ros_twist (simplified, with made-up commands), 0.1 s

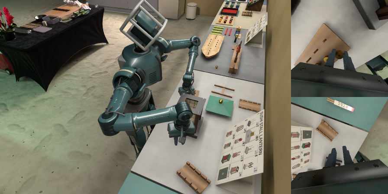R 399 -388 320, -1 1 -100, -86 -51 0, 21. L 291 208 49, 1 1 -100, -82 -57 -1, 25. Base. Camera 502 -935 1086, -33 67 -66, 91 41 -4

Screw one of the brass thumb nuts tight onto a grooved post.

right_twist: {linear: {x: 0.000, y: 0.000, z: 0.000}, angular: {x: 0.00, y: 0.00, z: 0.00}}
right_gripper: {position: 0.021}
left_twist: {linear: {x: -0.010, y: 0.002, z: 0.265}, angular: {x: 0.00, y: 0.00, z: 0.00}}
left_gripper: {position: 0.000}
cmd_vel: {linear: {x: 0.000, y: 0.000}, angular: {z: 0.00}}
